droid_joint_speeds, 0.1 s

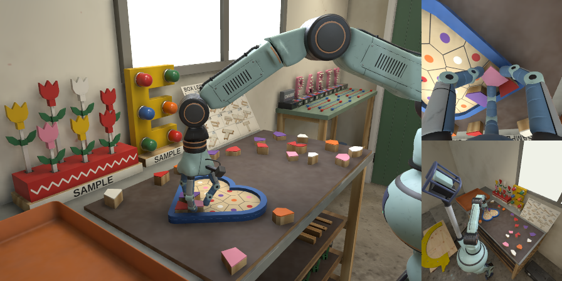R joints -43 55 65 -4 56 -9, 464 437 55, 0 0 -100, 60 80 0, 31, tips 0 -23 146, 21 12 146, -20 11 146. Torso joints 308. Base. Camera -68 1015 481, 61 -73 -31, -77 -64 -2

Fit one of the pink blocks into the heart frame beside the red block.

[0.00, 0.00, 0.00, 0.00, 0.00, 0.00, 0.80, 0.000, -0.025, 0.005, 0.030, 0.015, 0.010, -0.030, 0.025, 0.010, 0.000, 0.000, 0.000, 0.00]
